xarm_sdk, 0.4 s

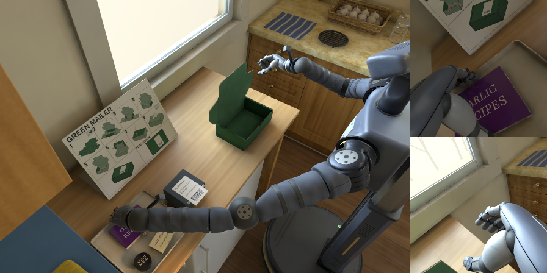R 600 -248 1067, 72 39 -58, 48 -88 0, 60, tips 15 9 125, 21 84 126, 4 84 126, -13 85 122, -27 87 109. L 612 646 909, 0 0 -100, -100 7 0, 96, tips 15 14 122, 21 -108 123, 4 -108 124, -13 -108 121, -28 -106 101. Base. Camera 114 882 1957, 38 -53 -76, -81 -58 0
right.set_servo_cartesian([599.7, -248.5, 1066.7, -179.8, -54.7, 28.2])
right.set_gripper_position(529)
right.move_thumb(14.7, 9.4, 124.5)
right.move_index(21.0, 83.9, 125.7)
right.move_middle(4.1, 84.3, 125.6)
right.move_ring(-12.5, 84.5, 122.0)
right.move_little(-27.2, 87.2, 109.5)
left.set_servo_cartesian([612.2, 646.3, 909.5, 180.0, 0.2, -93.9])
left.set_gripper_position(850)
left.move_thumb(15.5, 13.5, 122.1)
left.move_index(21.0, -107.6, 123.2)
left.move_middle(4.4, -107.7, 124.4)
left.move_ring(-12.6, -108.1, 120.8)
left.move_little(-28.3, -106.0, 101.2)
base.move(0.0, 0.0, 0.0)

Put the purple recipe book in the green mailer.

right.set_servo_cartesian([599.6, -248.4, 1066.6, -179.8, -54.7, 28.2])
right.set_gripper_position(532)
right.move_thumb(14.8, 9.1, 124.5)
right.move_index(21.0, 84.0, 125.7)
right.move_middle(4.1, 84.4, 125.6)
right.move_ring(-12.5, 84.7, 122.0)
left.set_servo_cartesian([612.2, 646.2, 906.8, 179.7, -0.2, -93.9])
left.move_thumb(15.4, 14.1, 122.0)
left.move_index(20.9, -107.6, 123.0)
left.move_middle(4.4, -107.5, 124.4)
left.move_little(-28.1, -106.5, 100.6)
